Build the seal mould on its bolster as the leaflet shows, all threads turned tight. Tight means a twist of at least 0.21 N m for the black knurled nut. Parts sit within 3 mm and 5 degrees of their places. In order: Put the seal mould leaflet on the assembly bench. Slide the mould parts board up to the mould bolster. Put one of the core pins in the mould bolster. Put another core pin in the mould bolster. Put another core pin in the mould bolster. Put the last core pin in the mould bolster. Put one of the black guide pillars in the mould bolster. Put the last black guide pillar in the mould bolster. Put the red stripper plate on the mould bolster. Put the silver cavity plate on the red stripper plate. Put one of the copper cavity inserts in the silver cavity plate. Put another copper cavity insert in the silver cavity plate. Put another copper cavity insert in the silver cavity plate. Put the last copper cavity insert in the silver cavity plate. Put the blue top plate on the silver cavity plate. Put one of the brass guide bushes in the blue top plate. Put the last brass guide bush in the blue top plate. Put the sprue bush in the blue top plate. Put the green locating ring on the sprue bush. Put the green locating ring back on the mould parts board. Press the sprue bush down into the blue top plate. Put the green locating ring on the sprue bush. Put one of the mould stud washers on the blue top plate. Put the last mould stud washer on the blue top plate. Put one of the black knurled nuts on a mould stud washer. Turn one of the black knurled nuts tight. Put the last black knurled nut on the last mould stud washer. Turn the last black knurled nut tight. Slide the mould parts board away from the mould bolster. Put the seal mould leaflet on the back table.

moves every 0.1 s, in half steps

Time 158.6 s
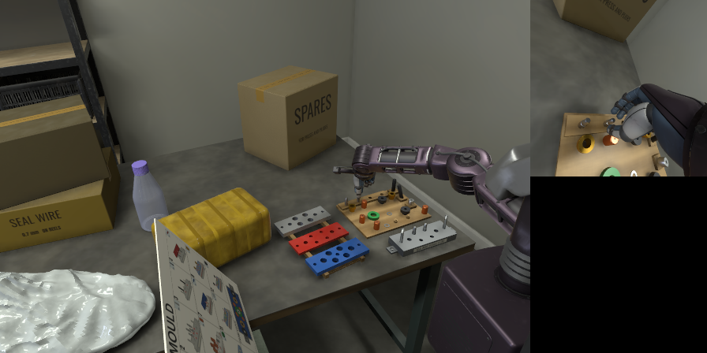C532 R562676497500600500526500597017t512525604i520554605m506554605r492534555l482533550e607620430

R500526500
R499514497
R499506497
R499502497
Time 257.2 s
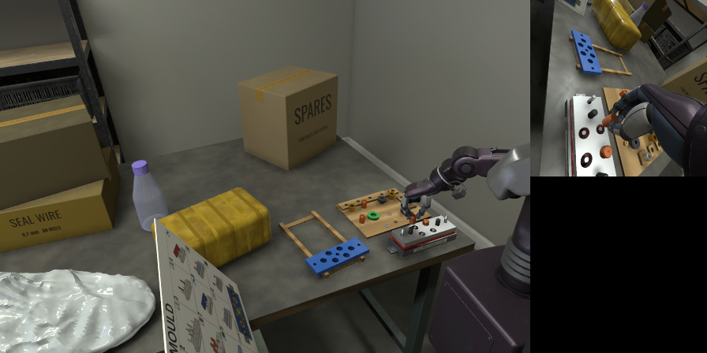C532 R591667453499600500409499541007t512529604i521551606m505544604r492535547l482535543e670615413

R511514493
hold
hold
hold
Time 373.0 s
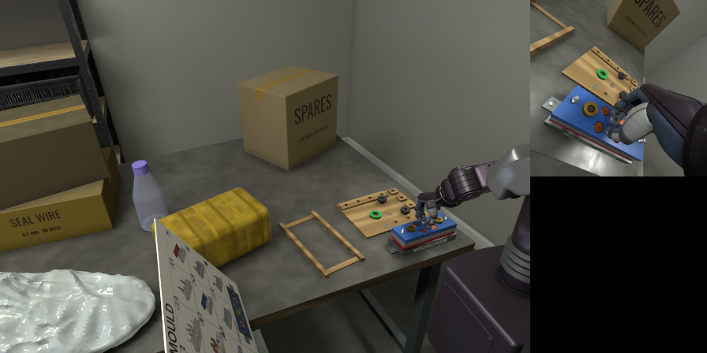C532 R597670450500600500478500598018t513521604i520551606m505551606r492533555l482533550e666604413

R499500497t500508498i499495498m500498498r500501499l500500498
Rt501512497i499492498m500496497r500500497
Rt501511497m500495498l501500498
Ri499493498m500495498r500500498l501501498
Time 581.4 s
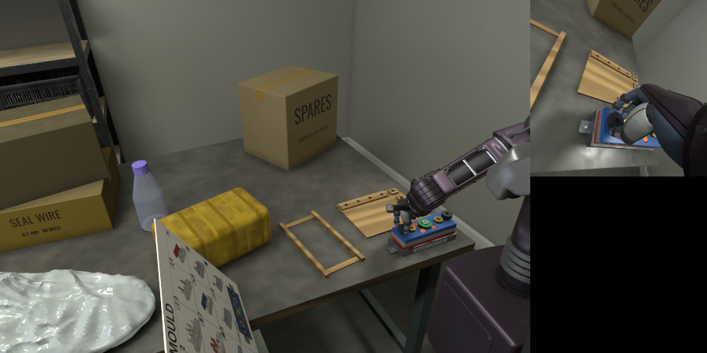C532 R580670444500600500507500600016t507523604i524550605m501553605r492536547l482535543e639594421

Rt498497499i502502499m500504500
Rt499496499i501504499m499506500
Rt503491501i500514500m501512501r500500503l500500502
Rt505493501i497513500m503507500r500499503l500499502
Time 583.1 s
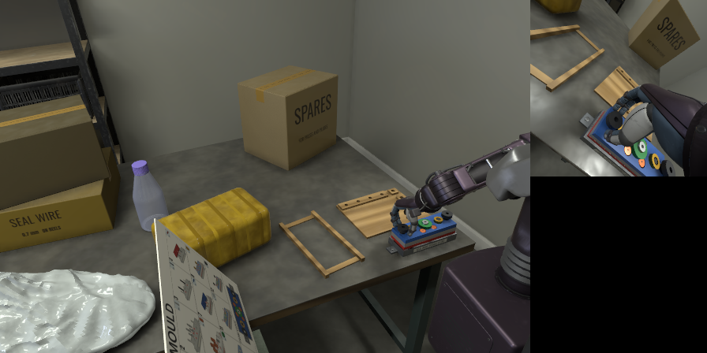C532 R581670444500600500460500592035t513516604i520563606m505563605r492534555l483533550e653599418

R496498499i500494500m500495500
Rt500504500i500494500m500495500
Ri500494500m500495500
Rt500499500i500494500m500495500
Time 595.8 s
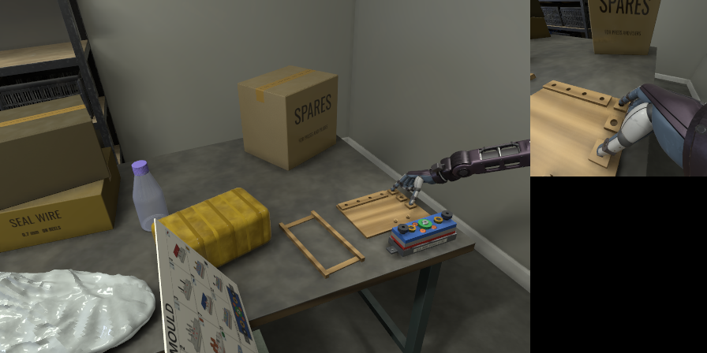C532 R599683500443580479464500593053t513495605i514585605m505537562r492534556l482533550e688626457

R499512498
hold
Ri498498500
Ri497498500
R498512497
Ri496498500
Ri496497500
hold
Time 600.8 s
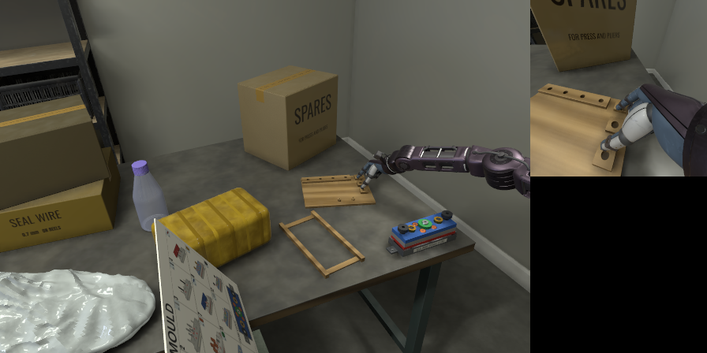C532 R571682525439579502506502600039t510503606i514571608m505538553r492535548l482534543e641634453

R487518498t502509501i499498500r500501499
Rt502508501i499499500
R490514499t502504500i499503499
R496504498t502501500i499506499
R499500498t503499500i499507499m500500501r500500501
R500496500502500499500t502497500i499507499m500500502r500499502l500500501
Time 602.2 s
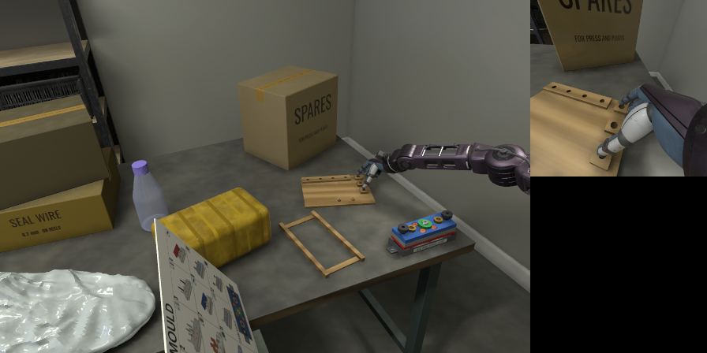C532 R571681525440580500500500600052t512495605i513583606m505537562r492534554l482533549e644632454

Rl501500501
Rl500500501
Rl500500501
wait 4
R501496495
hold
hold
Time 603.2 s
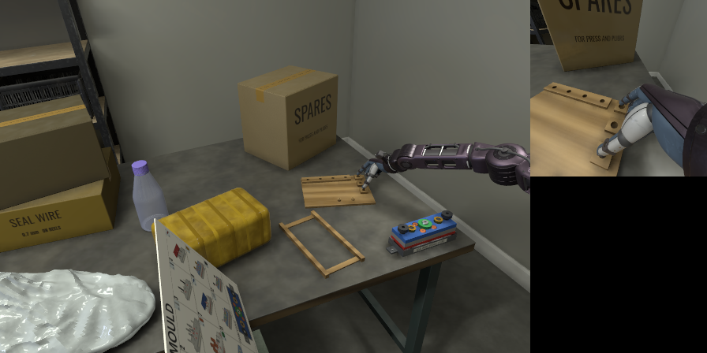C532 R571681524440580500500500600052t512495605i513583606m505537562r492534555l482533550e645632454

hold
R501504497498498501500
R503508498496498500500
R503510498496498500500
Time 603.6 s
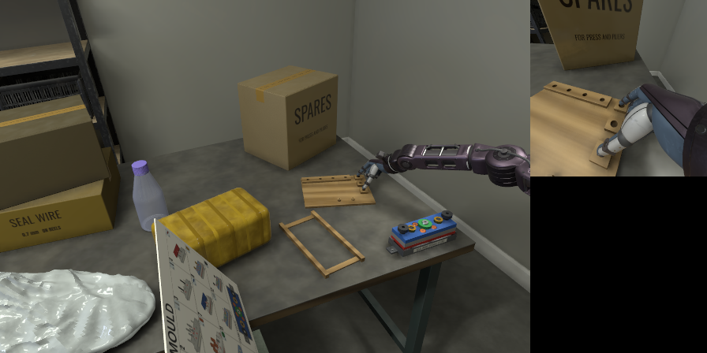C532 R571682524440580498500502600052t512495605i513583606m505537562r492534555l482533550e645633454

R502510496
Ri500501500
R501504497
R497502499499502498500
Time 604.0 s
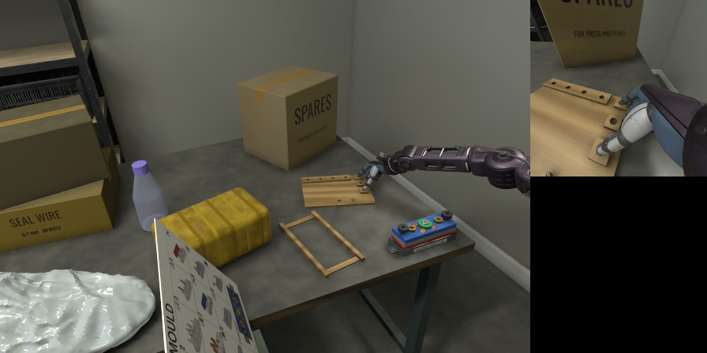C532 R572683524440580497499503600052t514496605i513584606m505537562r492534555l482533550e644634454

R493500500500506500500i500499500
R490500499500510500500
R487500498500510500500t499500500
R487500498500508500500i499502499
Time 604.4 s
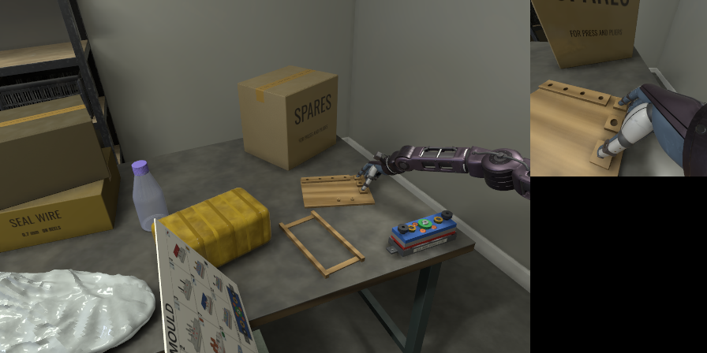C532 R571683525440580500504504600053t511494604i513582606m505537562r492534555l482533550e641634453

R489502497502506499500t501501500i499503499
R492502498
Rt503502501i499504499
R495504499501502502500
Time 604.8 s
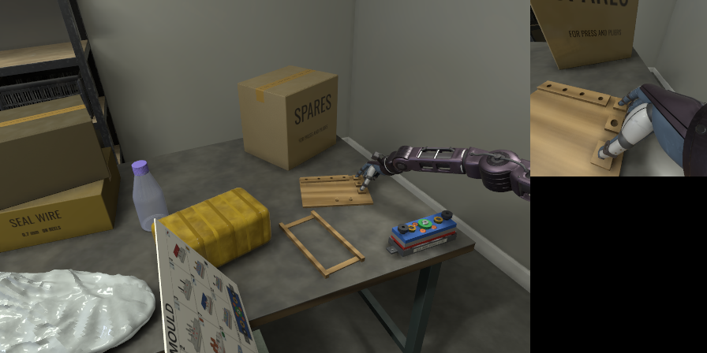C532 R570683525440580501506504600053t510494604i513582606m505537562r492534555l482533550e640635452

Rt504503501i499504499
Rt504502500i499504498
Ri499505498
R497502499t505502500
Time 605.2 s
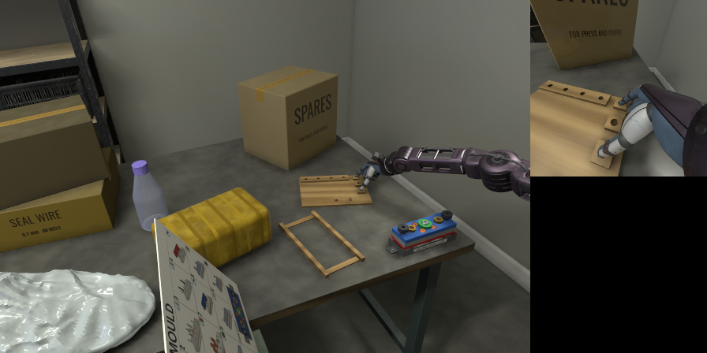C532 R569683524439580501506504600053t511494604i513583605m505537562r492534555l482533550e640635452

Ri499502500
Rt504503501
Rt504503501i499502499
Ri499504499
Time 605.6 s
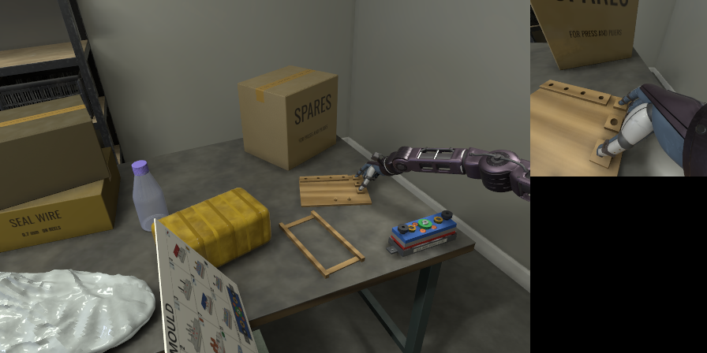C532 R569683524439580501506503600053t513495604i513583605m505537562r492534555l482533550e640635452

R499500498500500500500
hold
Ri499504499
Rt502501501i499505498
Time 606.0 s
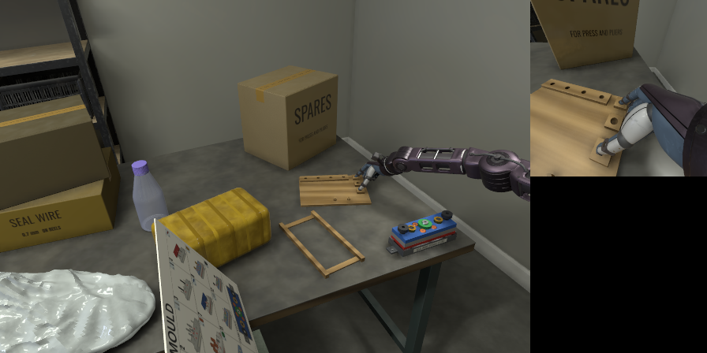C532 R569683524439580500506504600052t514496604i513584605m505537562r492534555l482533550e640635452

hold
Rt501500501i499504499
hold
R501502497504502500500t501499500i499505498
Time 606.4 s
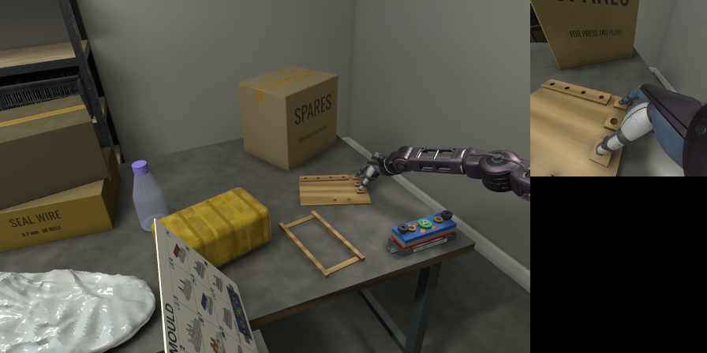C532 R569683524439580501506503600052t514496605i513584605m505537562r492534555l482533550e640635452

R501504497t500499500
hold
R499504498502500499500t499498499
Rt498498499
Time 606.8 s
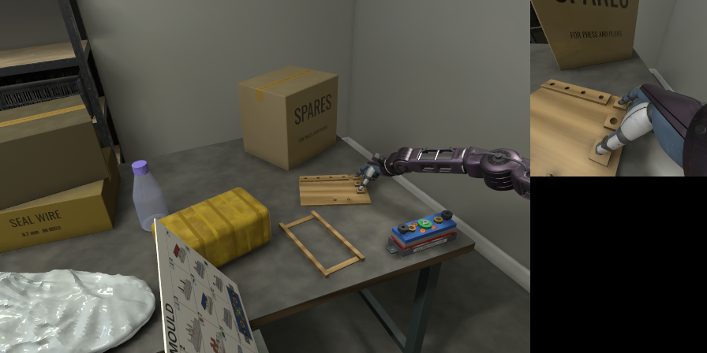C532 R569683524439579502506502600052t515496605i513584605m505537562r492534555l482533550e641634453

Rt498497499
Rt497497499
Ri498505498
Rt496497499 B501501500
Rt496496499 B503502500
R499504498t496496499 B504503499
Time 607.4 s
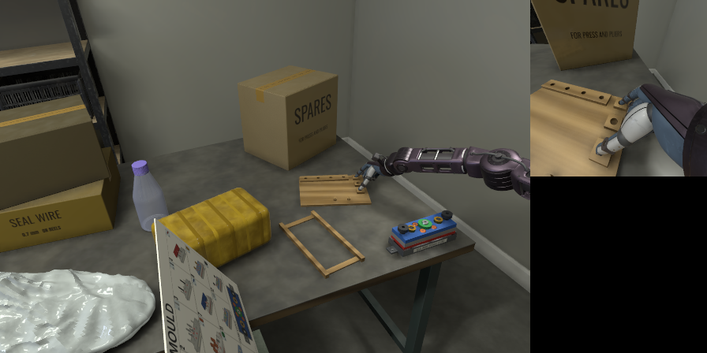C532 R569683524439579502506502600052t514495605i512584605m505537562r492534555l482533550e641634453

Rt496496499 B504503499
B504504500
Ri501507498 B505505500
B506505499
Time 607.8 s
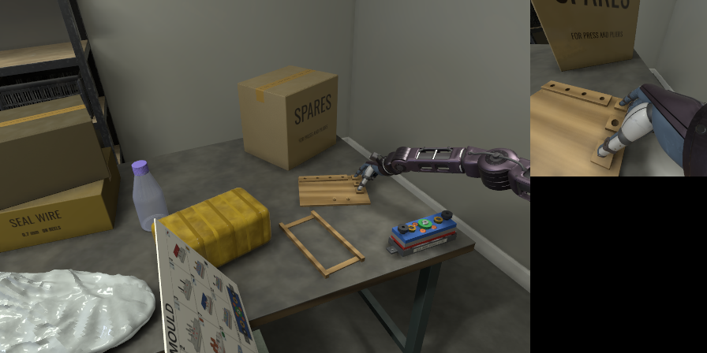C532 R568683525439579502506502600052t511495605i511583605m505537562r492534555l482533550e639634453

Rt499496498i502507498 B507505499
B508506499
Rt500496498i502507498 B508506499
Rt500496499i502506498 B508506499
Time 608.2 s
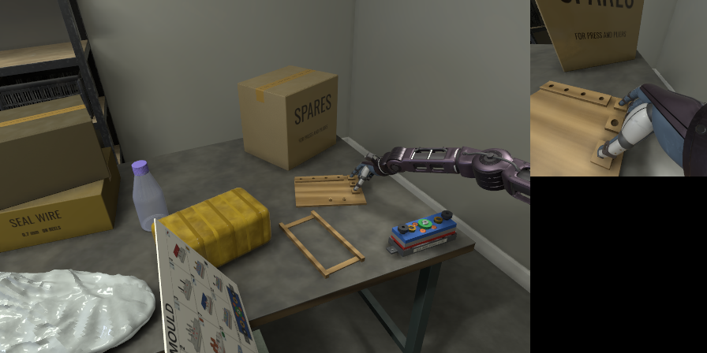C532 R564683525439580502507502600053t511494604i512583605m505537562r492534555l482533550e635634453

Ri501505499 B508507499
B508507499
Ri501504500 B508507498
Rt501497500i501503500 B508506498
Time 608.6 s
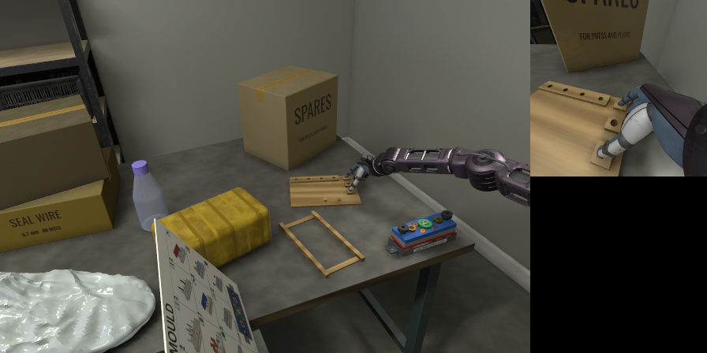C532 R561683525439580502507502600053t512493604i513582605m505537562r492534555l482533550e631634453

Rt501498500i501502500 B508506499
Ri500503499 B508506499
Rt501499500i500504499 B508507499
B507506499
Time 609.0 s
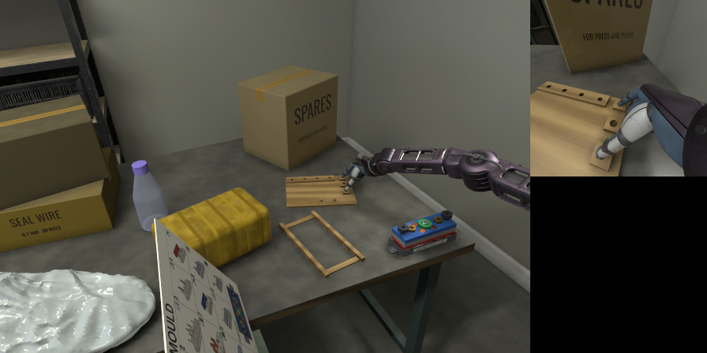C532 R557683525439580503507502600054t512493604i514581606m505537562r492534555l482533550e627634453

Ri499505499 B507505499
Rt500499500i499505498 B506505499
Ri499506498 B505505499
Rt500500499i499507498 B504504499
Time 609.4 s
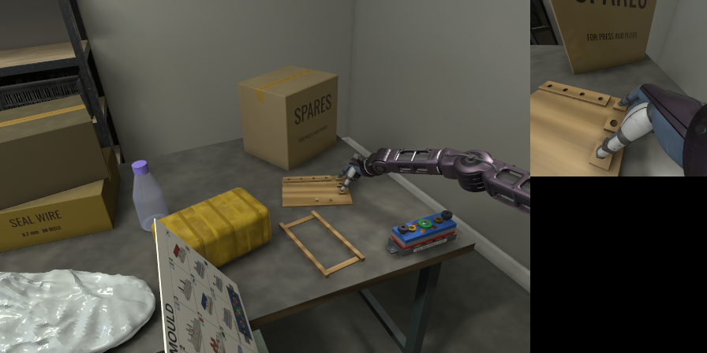C532 R554683526439580503507502600053t513493604i513581606m505537562r492534555l482533550e624634453

Rt500501500i499505498 B504503499
Ri500503499 B503502500
Rt500503501i500501500m500500499l500500499 B502501500
Rr500500499 B502501500
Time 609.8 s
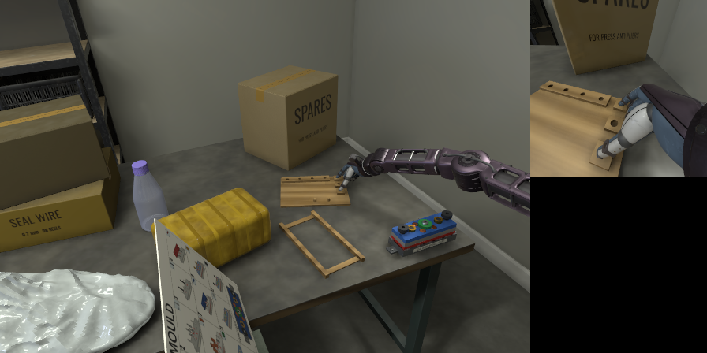C532 R552683526439580503508502600053t512493604i512581606m505537562r492534555l482533550e622634453

B503502499
B510508498
B521517497
Rt501504501 B532526495
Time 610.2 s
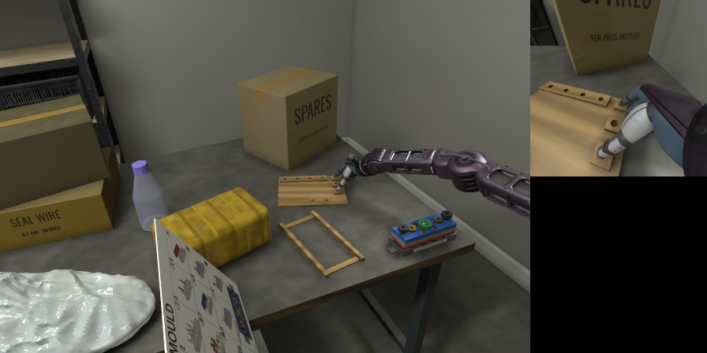C532 R548683526439579503508502600053t511493604i512581606m505537561r492534554l482533549e617634453

B538531494
B537530494
B528523496
B515512498
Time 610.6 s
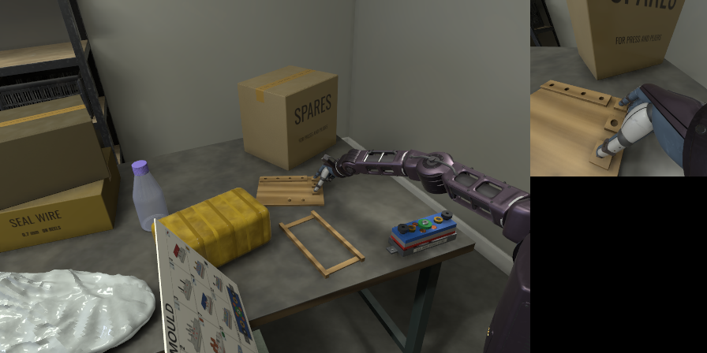C532 R530683527440580504510502599053t513494604i513582606m505537561r492534554l482533549e600634453

hold
hold
hold
hold
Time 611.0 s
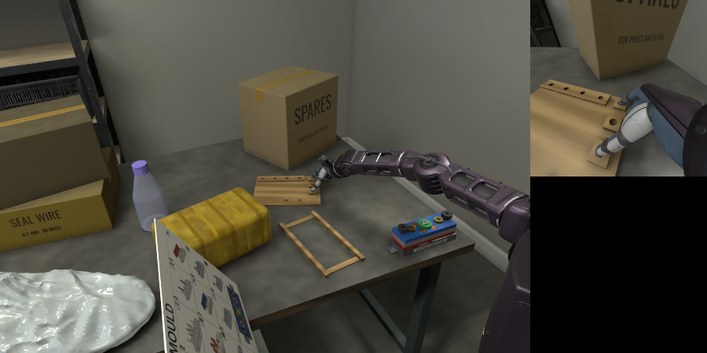C532 R530683527439579504510502600053t514494604i513582606m505537561r492534554l482533549e598634453

hold
R499498498500500500500 B501501500
B507506499
R499500498 B518514498
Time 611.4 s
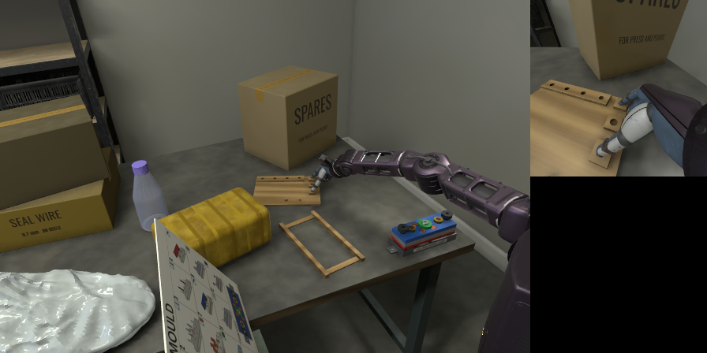C532 R529683527439579504510502599052t512495605i513582606m505537561r492534554l482533549e597634453

B530523496
B540530495
Ri500499500 B545535495
Rt501501500i501500500 B546536495
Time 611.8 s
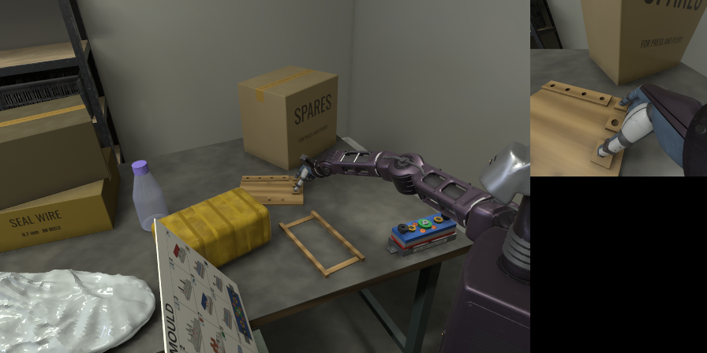C532 R512683529439579505511502599052t512495605i512582606m505537561r492534554l482533549e579634454

Rt500502500 B544534495
Rt500502500 B538530495
B529523496
B519515498
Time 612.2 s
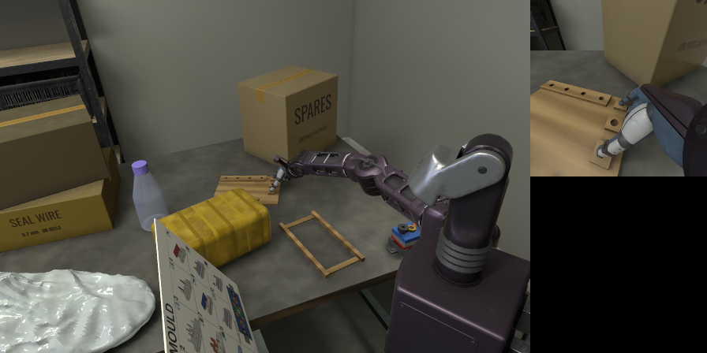C532 R493683531440580506513503599053t512494604i513582606m505537561r492534554l482533549e560634455

Rt500502501 B509505500
B507497502
Rt500503501 B515491505
B527487509
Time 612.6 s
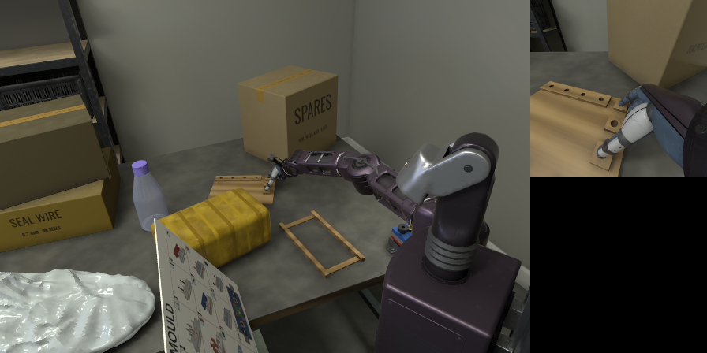C532 R489683533439579506512502599053t512494604i513581606m505537561r492534554l482533549e556634458

Rt501502501 B539482512
B548478515
Ri499503499 B553475517
B556474518
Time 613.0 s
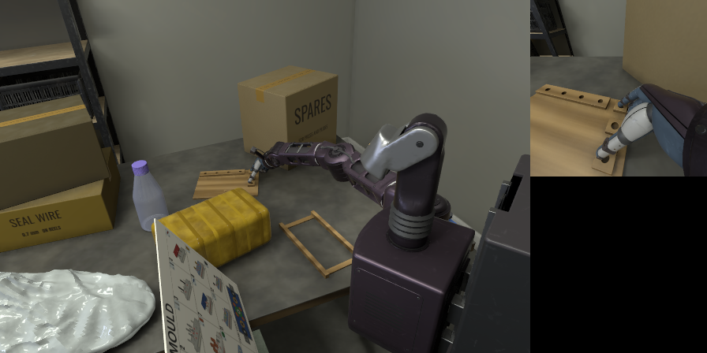C532 R472683550439579503508502600053t512493604i514579607m505537561r492534554l482533549e542634477

B559473519
B559473519
B555475518
B549477516
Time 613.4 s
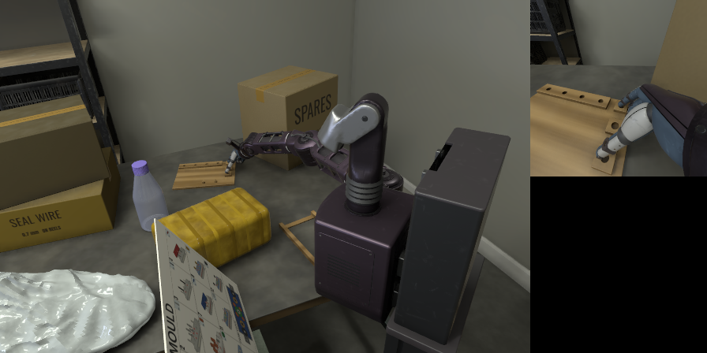C532 R448683569439579500502502600053t513493604i513579606m505537561r492534554l482533549e523634500

B542480514
B534484511
B523490507
B512495504
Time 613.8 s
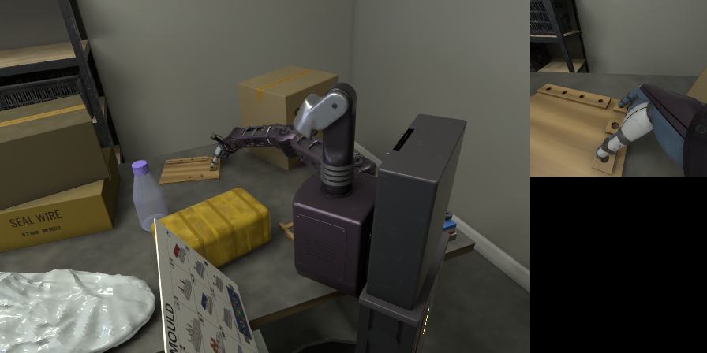C532 R434683580439579498499502600053t513493604i513579606m505537561r492534554l482533549e511634513

hold
hold
hold
Rt499501500
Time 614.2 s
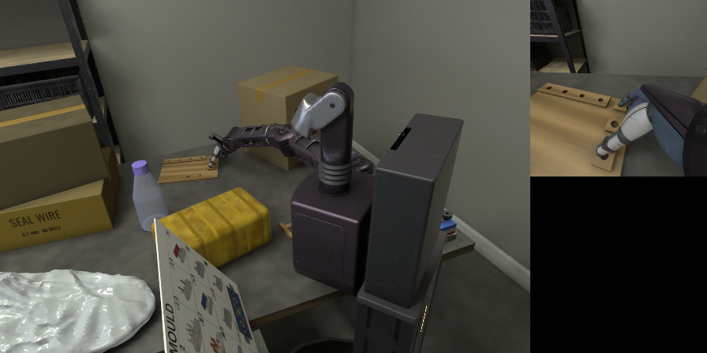C532 R433683580439579497499502600052t514495605i513581606m505537561r492534554l482533549e510634514

hold
hold
R495498504501498502500
R491498509500496504500
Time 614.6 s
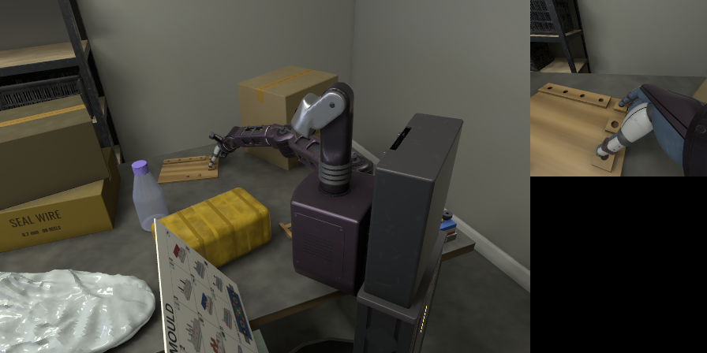C532 R433682581439579496497503600052t513495605i512581606m505537561r492534554l482533549e510634514

R488496512
R492498511502498504500
R499492503
R507486497501500502500t500499500m500500501r500500501l500500501
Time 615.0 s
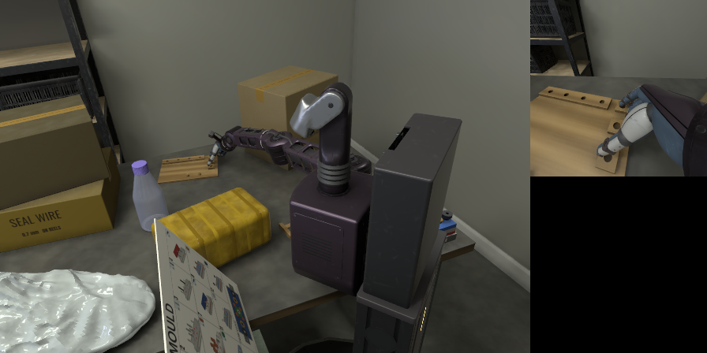C532 R431682582437578495496502600052t513495605i512582606m505537561r492534554l482533549e504638510

R513478494i500504499
R511472490i500502500
R509470487
R509472487
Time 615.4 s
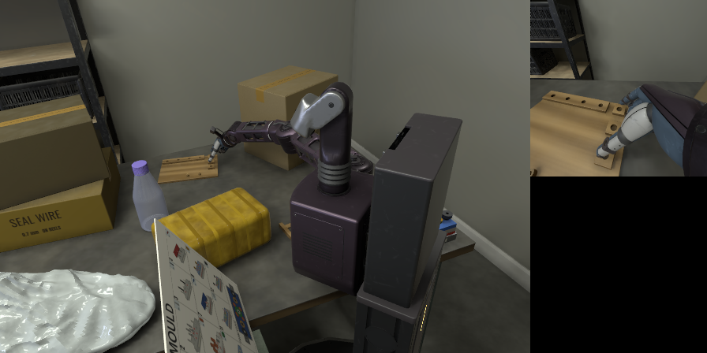C532 R433676581437577496496502600054t512494605i512585605m505537562r492534555l482533550e512632515

R506480490
hold
hold
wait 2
R501496497
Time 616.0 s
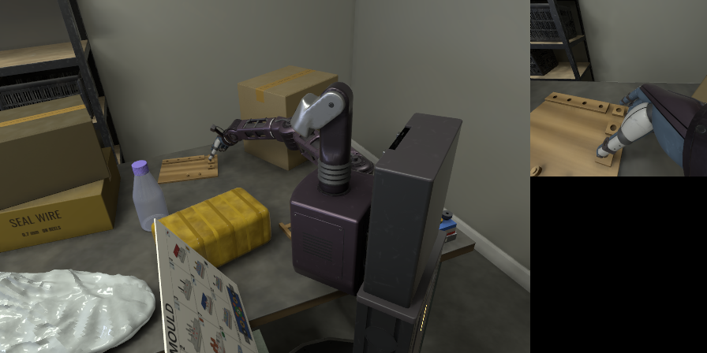C532 R434675581437577495496503600054t512494605i512584605m505537562r492534555l482533550e514629516

R501488497e500488500
R500478496e500478500
R500470496e500470500
R501462497e500464500
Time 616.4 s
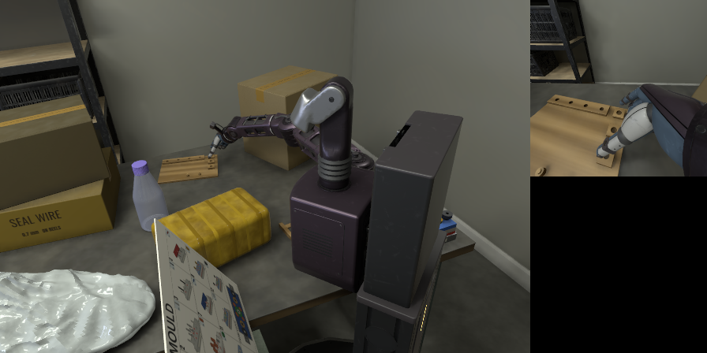C532 R434671580437577495496503600054t512494605i512584605m505537562r492534555l482533550e514625516

R501452497e501456502
R501444497e503450501
R501442497e503448501
R503446496e503450501
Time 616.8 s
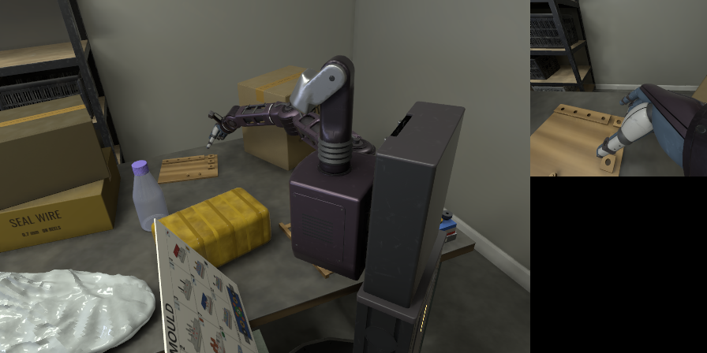C532 R434661580437577495496503600054t512494605i512584605m505537562r492534555l482533550e514615516

R501458497e503460501
R501458497e500462500
R501454497e500456500
R500450496e500452500
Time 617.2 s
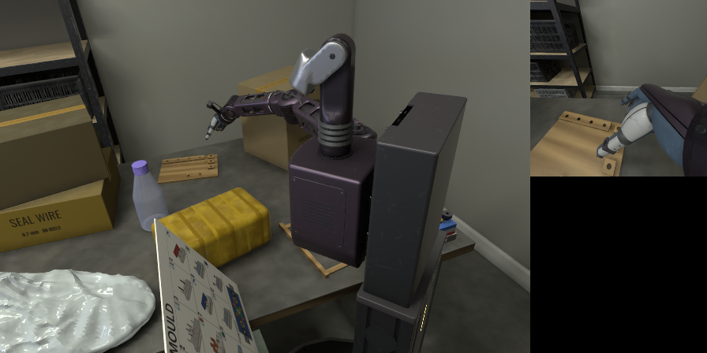C532 R434651580437577495496503600054t512494605i512584605m505537562r492534555l482533550e515606516

R501452497e500454500
R501450497e500454500
R501452497e503456501
R500452496e503454501
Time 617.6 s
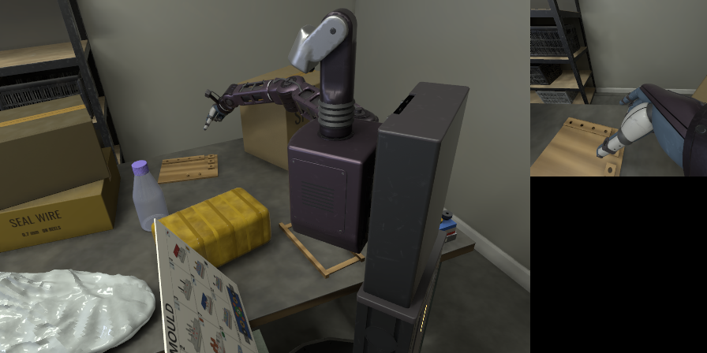C532 R434641581437577495496503600054t512494605i512584605m505537562r492534555l482533550e515596516

R503452496e503454501
R501448497e500452500
R501450497e500452500
R500452496e500454500
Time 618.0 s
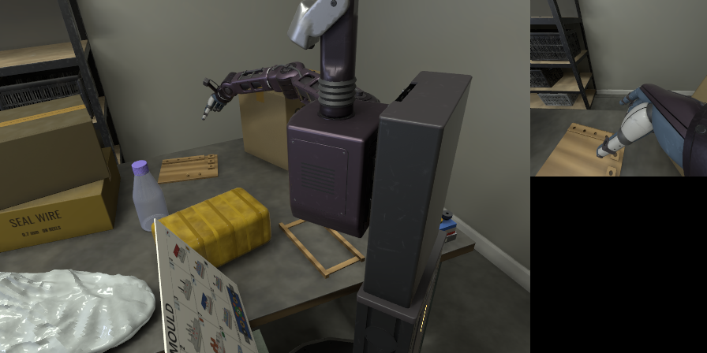C532 R434631581437577495496503600054t512494605i512584605m505537562r492534555l482533550e515586516

R500450496e500454500
R501454497e500458500
R501454497e500458500
R503454496e501456502
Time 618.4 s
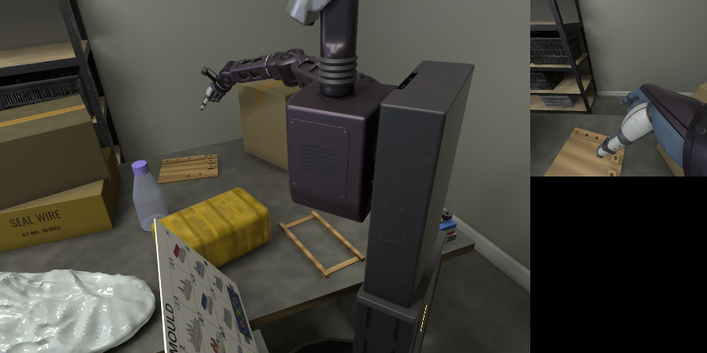C532 R434622581437577495496503600054t512494605i512584605m505537562r492534555l482533550e514577516

R502452495e503452501
R500456496e500456500
R501464497e497462499
R501474497e497472499
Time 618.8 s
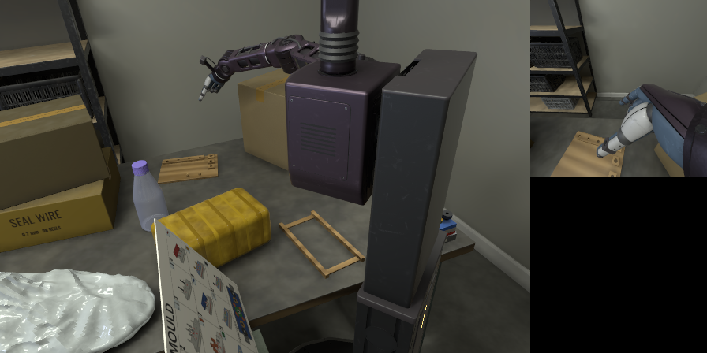C532 R434614580437577495496503600054t512494605i512584605m505537562r492534555l482533550e514568516

R501482497
R500492496
hold
hold
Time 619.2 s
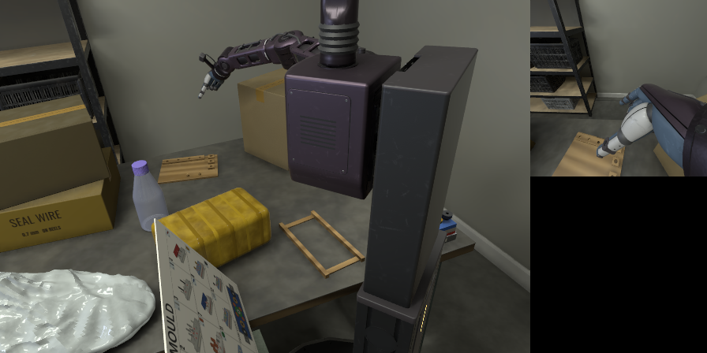C532 R434612580437577495496503600054t512494605i512584605m505537562r492534555l482533550e514566516

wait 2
Rt500499500i502501500m500501506r500500502
Rt500498499i503503499m499506523r500497515l502497507
Rt500496499i504504499m498529539r498517540l500504528
Ri504504499m498547535r497540544l496529540
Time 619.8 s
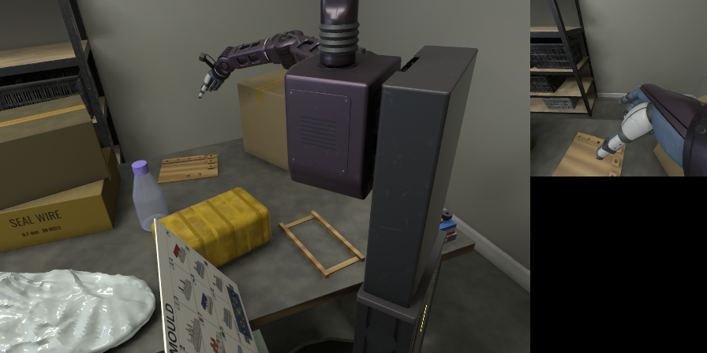C532 R434612580437577495496503600060t512492604i515585605m504543587r491533574l484530561e514566516

Rm499546519r498552529l491553528
Rl495547509
Rt500499500m500511499r500521499l498526496
Rr500510498l501511495
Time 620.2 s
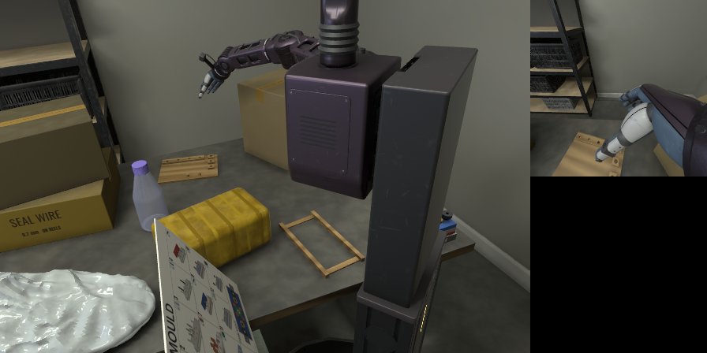C532 R434612580437577495496503600081t512490603i518589604m503589606r489585603l476583589e514566516

R501496493500498500500m500500499r500505499
R498496481501490497500t500501500
R496496469503482492500t500503501i500498501m500499500r500498500l500501500
R493496454503474488500t500502500m500498500
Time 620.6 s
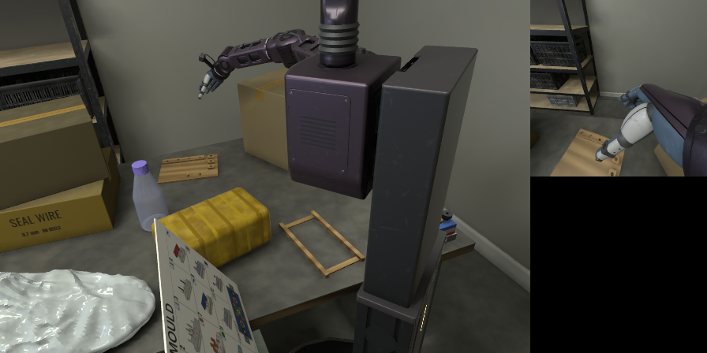C532 R434612578438578493491502600081t512490603i518589604m503589605r489589602l477587586e516565517

R492496446504468485500t500502501i500497501m500497500r500497500l500498501
R492496442504464485500
R492494442504464485500t500505501r500497500l500498501
R489494441504464485500t500516503i500494502m500497501
